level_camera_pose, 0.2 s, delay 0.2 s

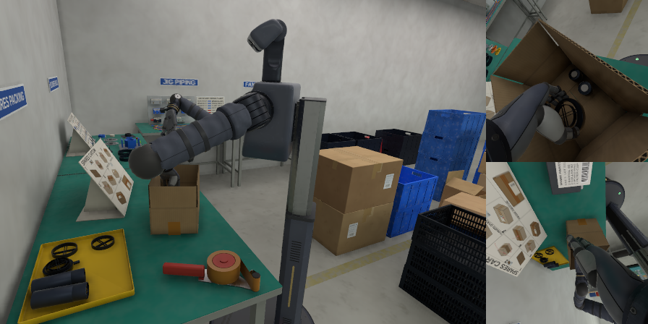R -411 266 1324, -47 10 -88, 39 91 -10, 30, tips 56 104 74, 27 144 97, 4 153 102, -18 145 98, -40 121 88. L -267 499 1041, 2 96 -28, -5 -28 -96, 66, tips 16 -11 124, 21 -91 126, 3 -93 125, -13 -91 121, -28 -89 109. Base. Camera 625, 1 30 95, 100 -5 0
R397567581453510412539591490030t500500500i500500500m500500500r500500500l500500500 L433625510502596472495472404066t500500500i500500500m500500500r500500500l500500500 B500500500

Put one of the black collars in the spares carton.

R397567581453510412539591490029i501499501m500499501l499503496 L433645510501596472495472404051t501458488i499520499m501520498r501506500l500499500
